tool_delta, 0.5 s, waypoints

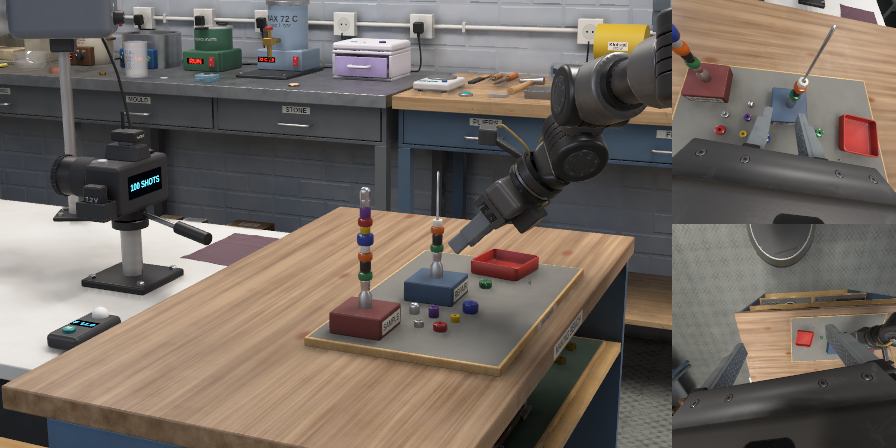R 464 130 1626, 0 100 0, -25 0 -97, 110. L 174 409 1466, -59 70 39, 55 0 83, 33. Camera 517, 0 25 97, 100 1 0

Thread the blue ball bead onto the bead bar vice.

R499500500 L445479527500500500502
